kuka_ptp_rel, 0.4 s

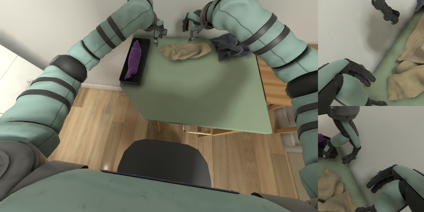R joints 80 43 -46 97 69 -78 59, 650 -43 879, 18 11 -98, 86 46 21, 39, tips 12 13 104, 18 65 105, 3 65 105. L joints 76 37 -43 87 68 -91 68, 671 85 829, 4 -1 -100, -97 22 -4, 40, tips 13 -13 105, 18 -65 105, 3 -66 105. Torso joints 127. Base. Camera 209 9 1202, 33 8 -94, 13 -99 -4

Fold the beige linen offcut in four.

R: PTP_REL {A1 -0.05, A2 0.06, A3 0.03, A4 0.01, A5 0.02, A6 0.06, A7 -0.06}
R: GRIP(39.7)
L: PTP_REL {A1 0.57, A2 -4.26, A3 -1.91, A4 -5.61, A5 -2.31, A6 0.15, A7 2.00}
L: GRIP(30.2)
L: SET_thumb({thumb_x 0.0, thumb_y -8.2, thumb_z -1.1})
L: SET_index({index_x 0.0, index_y 4.5, index_z -0.2})
L: SET_middle({middle_x 0.0, middle_y 2.1, middle_z -0.2})
